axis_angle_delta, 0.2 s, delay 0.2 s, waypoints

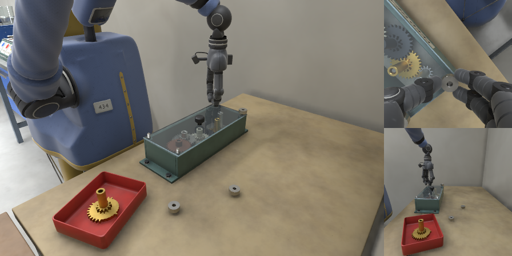R 480 205 923, 1 0 -100, -71 70 -1, 17, tips 0 -20 176, 15 19 178, -15 19 178. Base. Camera 1000 -501 1283, -58 65 -48, 74 67 0

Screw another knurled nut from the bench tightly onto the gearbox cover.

position: -0.3 -0.1 0.0; rotation: 0.00 0.00 -1.00 46.2; gripper: 0.2; thumb: 0.0 1.1 -0.4; index: 0.0 -0.9 -0.3; middle: 0.0 -0.7 -0.2
base: -0.1 0.0 0.0
